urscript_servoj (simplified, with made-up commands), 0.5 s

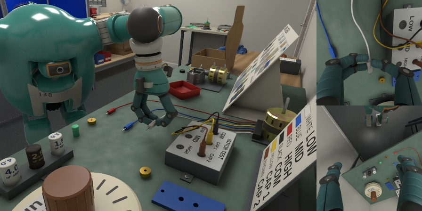R joints 160 63 -71 95 136 -115 -8, 355 -110 333, 0 0 -100, 0 100 0, 126, tips 0 -75 146, 12 74 147, -12 74 147. L joints 127 50 -84 71 -84 92 68, 636 146 53, 9 11 -99, 94 33 12, 4, tips 0 12 129, 12 -9 130, -12 -10 130. Torso joints 346. Base. Camera 1033 -115 338, -75 50 -44, 53 84 5
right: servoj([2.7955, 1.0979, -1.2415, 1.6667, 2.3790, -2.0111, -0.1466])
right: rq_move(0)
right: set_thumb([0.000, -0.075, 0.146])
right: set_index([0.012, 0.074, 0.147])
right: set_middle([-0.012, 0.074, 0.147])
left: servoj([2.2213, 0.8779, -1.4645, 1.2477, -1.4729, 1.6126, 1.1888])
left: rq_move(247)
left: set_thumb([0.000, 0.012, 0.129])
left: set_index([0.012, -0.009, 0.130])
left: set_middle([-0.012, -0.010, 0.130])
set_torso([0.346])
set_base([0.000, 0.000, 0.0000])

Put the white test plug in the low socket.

left: servoj([2.3256, 0.7896, -1.5718, 1.2586, -1.6206, 1.7506, 1.0421])
left: rq_move(255)
left: set_thumb([0.000, -0.002, 0.119])
left: set_index([0.012, 0.001, 0.123])
left: set_middle([-0.012, 0.002, 0.123])
set_base([0.000, 0.000, 0.0001])
